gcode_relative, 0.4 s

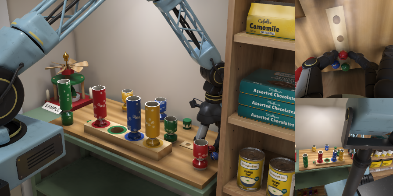R 695 -293 41, -1 0 -100, 94 -34 -1, 27, tips 0 -28 175, 30 118 162, 0 22 177, -30 123 158. Camera -440 -733 717, 79 49 -38, 52 -85 -1

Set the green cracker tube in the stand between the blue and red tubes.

G91 G1 X-1.0 Y0.3 Z12.6 A0.0 B0.0 C0.0 S4.4
M100 (thumb) 0.0 8.2 -3.8
M100 (index) 0.0 -11.0 9.6
M100 (middle) 0.0 -13.7 -6.1
M100 (ring) 0.0 -11.9 7.1
